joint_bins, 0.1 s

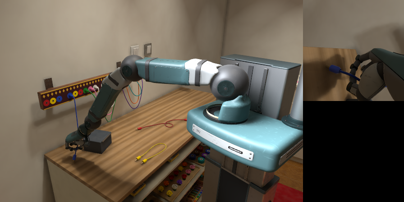R joints 65 82 64 -10 -27, 352 -644 847, -18 -27 -95, 72 -69 6, 0, tips 17 41 106, 23 50 107, 7 45 64. Torso joints 817. Base. Camera 655 372 1506, -57 -73 -37, -79 62 0

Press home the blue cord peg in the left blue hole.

128 128 128 128 128 30 128 125 127 128 132 127 128 127 131 128 128 128 128
